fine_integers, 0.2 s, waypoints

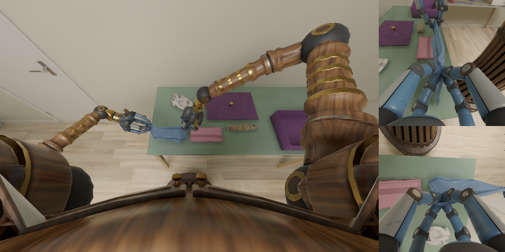R 481 21 1048, -15 34 -93, 69 71 14, 5, tips 0 -13 176, 11 -3 174, -2 11 175, -12 2 175. L 481 267 1045, -14 -90 -40, -69 -20 69, 3, tips 0 11 176, 13 0 177, 5 -11 176, -11 2 176. Base. Head 0 62. Camera 101 3 1786, 46 0 -89, 0 -100 0
48081,2131,104850,-10465,-26482,-3786,476,0,-1317,17577,1081,-254,17408,-196,1120,17491,-1243,166,17526,48076,26733,104531,18154,-8462,3583,255,0,1099,17559,1311,15,17716,476,-1116,17563,-1060,151,17577,0,0,0,-4,10832

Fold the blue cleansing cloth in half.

48083,2157,103959,-10387,-26413,-3699,0,0,-51,16710,-830,45,16141,0,-974,16084,961,-33,16112,48074,26700,103575,17939,-8491,3579,0,0,-116,16689,-1135,-45,16072,-22,1056,16078,1135,-12,16089,-2,5,0,16,10833
